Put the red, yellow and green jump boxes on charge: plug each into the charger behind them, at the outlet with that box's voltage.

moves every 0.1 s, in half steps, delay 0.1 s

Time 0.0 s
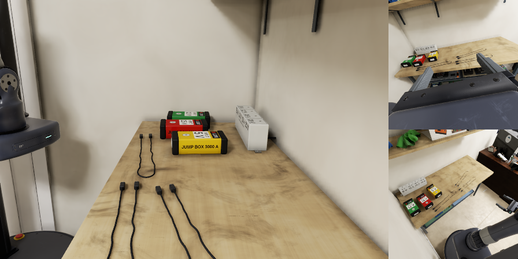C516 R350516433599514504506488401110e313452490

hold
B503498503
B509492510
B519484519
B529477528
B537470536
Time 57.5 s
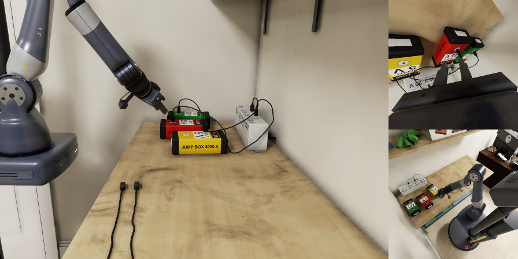C516 R466562530538564567430473566029e401453480

R498506401524538547500
R498506401524540549500
R498506401524540549500
R498508401522538549500
R498508401522536549500
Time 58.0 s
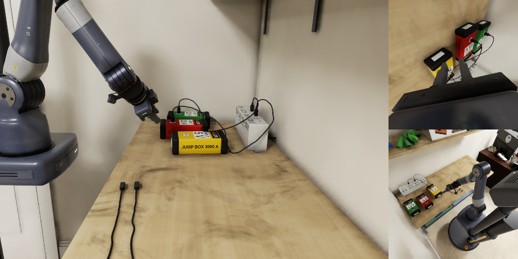C516 R465563504534564569477435572029e403453468

R498508401520536549500
R495510397521536551500
R495508397519534552500
R497510395515532554500
R495512395513530557500
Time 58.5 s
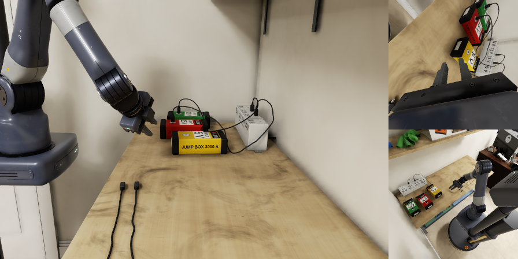C516 R465565477526565571534424556029e407457454

R495514393509528557500
R495518393507528558500
R494522398503526558500
R492528398500524561500
R493532410495520558500
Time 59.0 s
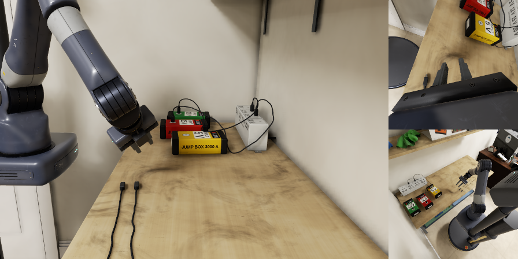C516 R464568451512568572577448537029e414466439

R494534424495518554500
R494534440495516543500
R495528458495512533500
R496520472496506523500
R497512484496504513500
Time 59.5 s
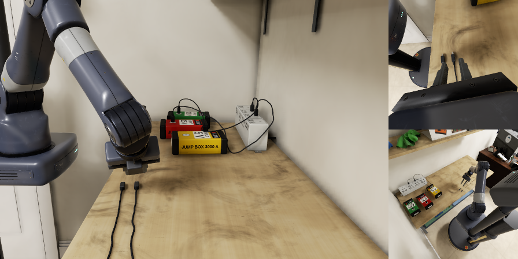C516 R463577429489571570597494521029e422479427

R499508494499502506500
R500504500
hold
hold
hold
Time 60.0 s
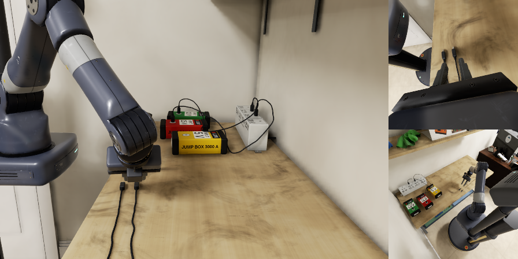C516 R462580427486571569598501520029e424482426

hold
hold
R498500502
R499500504
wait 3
R498500502
R497504509
R497508517
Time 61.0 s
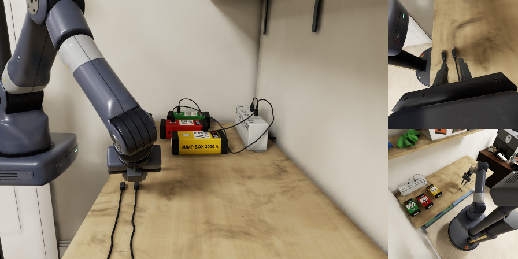C516 R462580428486571569598500520029e424481426

R496514523498502498500
R495520529498504498500
R495524533500504500500
R496528535500504500500
R495532533
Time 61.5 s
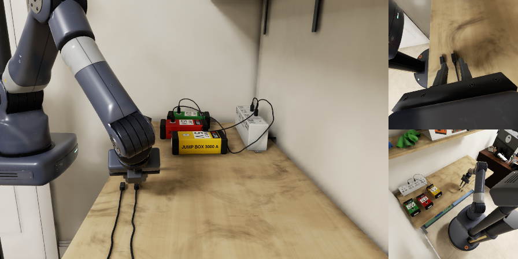C516 R462584434487571569598500518029e425481428

R494530527
R495524517
R496516511
R499508506
hold
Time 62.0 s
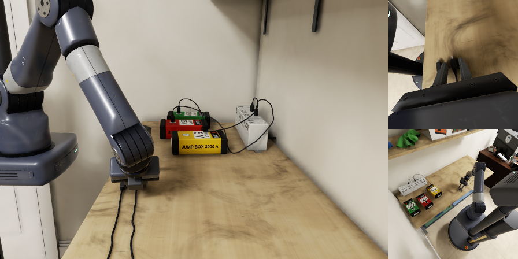C516 R461592440488571569599500517029e427483429

hold
R498500502500500500471
hold
R498500500
hold
